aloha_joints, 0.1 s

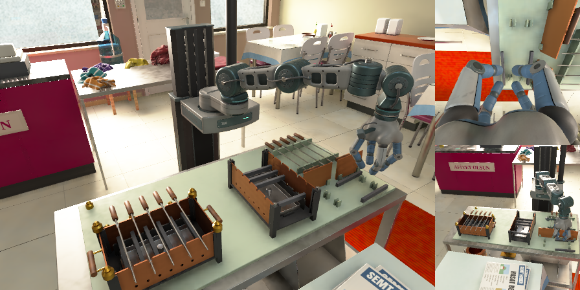R joints -2 -13 69 22 -25 89 -95, 732 185 134, -1 0 -100, -72 69 1, 33, tips 0 -26 157, 26 0 157, 0 26 157, -26 0 157. Torso joints 576. Base. Camera 1155 -562 623, -78 40 -49, 48 88 -3
[-0.041, -0.232, 1.209, 0.388, -0.443, 1.553, -1.663, 0.21, 0.000, -0.026, 0.157, 0.026, 0.000, 0.157, 0.000, 0.026, 0.157, -0.026, 0.000, 0.157, 0.576, 0.000, 0.000, 0.000]

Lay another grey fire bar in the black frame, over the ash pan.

[-0.141, -0.140, 1.357, 0.220, -0.357, 1.563, -1.743, 0.21, 0.000, -0.026, 0.157, 0.026, 0.000, 0.157, 0.000, 0.026, 0.157, -0.026, 0.000, 0.157, 0.576, 0.000, 0.000, 0.000]
